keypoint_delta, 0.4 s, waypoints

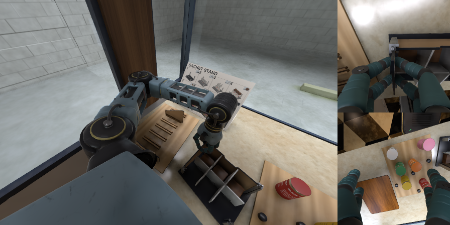R 426 234 -184, 0 100 0, -57 0 82, 112, tips 19 -66 131, 19 66 131, -19 66 131, -19 -66 131. L 147 436 237, -1 100 1, 61 2 -79, 0, tips 19 6 130, 19 -7 131, -19 -7 131, -19 7 131. Base. Head 55 45. Camera 568, 0 71 71, 100 0 0

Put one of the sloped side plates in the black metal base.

R500500500 L500512499t500481489i500528481m500528481r500472481 B500500500
